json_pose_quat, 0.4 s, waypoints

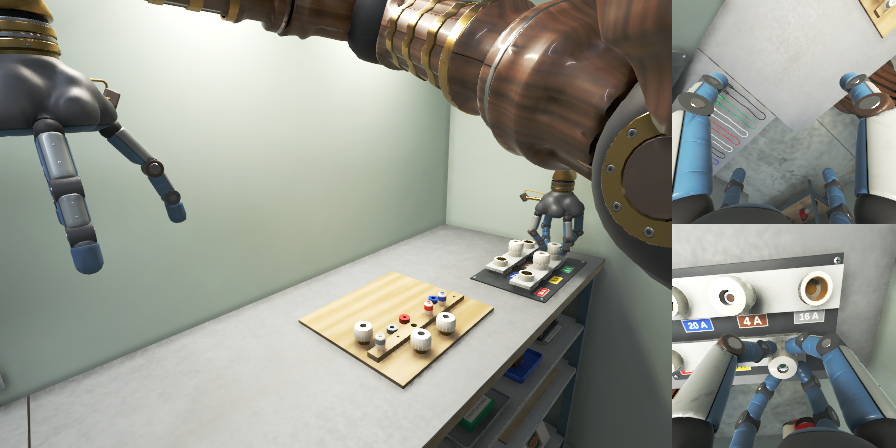R 448 -708 68, 0 0 -100, -76 -65 0, 34, tips 0 -28 178, 24 -9 177, 9 26 178, -28 11 177. L 578 452 391, 0 0 -100, 0 -100 0, 195, tips 0 110 179, 110 0 179, 0 -110 179, -110 0 179. Base. Camera 95 468 501, 74 -61 -30, -65 -76 -5
{"right": {"position": [0.448, -0.708, 0.068], "rotation": [0.001, 0.909, -0.418, 0.001], "gripper": 0.034, "thumb": [0.000, -0.028, 0.178], "index": [0.024, -0.009, 0.177], "middle": [0.009, 0.026, 0.178], "ring": [-0.028, 0.011, 0.177]}, "left": {"position": [0.578, 0.452, 0.391], "rotation": [0.001, -1.000, 0.000, 0.001], "gripper": 0.195, "thumb": [0.000, 0.110, 0.179], "index": [0.110, 0.000, 0.179], "middle": [0.000, -0.110, 0.179], "ring": [-0.110, 0.000, 0.179]}, "base": [0.000, 0.000, 0.000]}

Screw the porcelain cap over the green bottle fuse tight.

{"right": {"position": [0.447, -0.706, 0.069], "rotation": [0.001, 0.904, -0.427, 0.000], "gripper": 0.040, "thumb": [0.000, -0.031, 0.178], "index": [0.027, -0.009, 0.177], "middle": [0.009, 0.029, 0.178], "ring": [-0.031, 0.011, 0.178]}, "left": {"position": [0.578, 0.453, 0.391], "rotation": [0.000, -1.000, 0.000, 0.001]}}
